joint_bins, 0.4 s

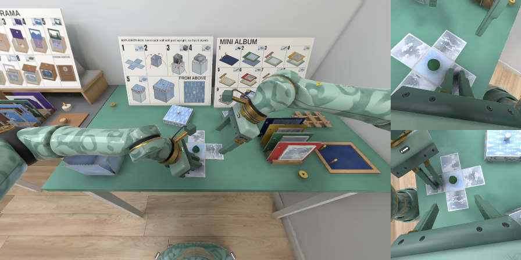R joints 101 48 -91 118 -101 72 -42, 458 -88 916, 1 50 -87, 100 -1 0, 86. L joints 83 36 -89 130 -144 70 8, 403 -7 857, 20 -56 -80, -94 -33 0, 14. Torso joints 232. Base. Head 0 49. Camera 191 -1 1263, 66 0 -75, 0 -100 0

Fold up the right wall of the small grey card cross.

112 130 122 129 115 112 137 200 128 128 128 128 128 128 128 32 128 128 128 128 128 128
